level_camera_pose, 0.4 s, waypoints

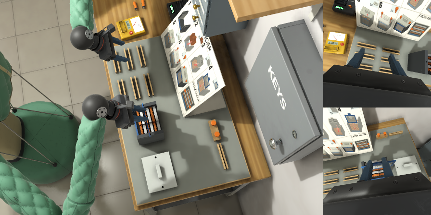R -107 1241 418, 69 72 12, 23 -6 -97, 27. L -201 1308 716, 61 78 15, 23 0 -97, 69. Camera 1499, -3 94 34, 100 3 0
R473810354569572512523494403027 L450827429561578515523500403069

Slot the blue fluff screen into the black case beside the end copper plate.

R461813359569572512524493403020
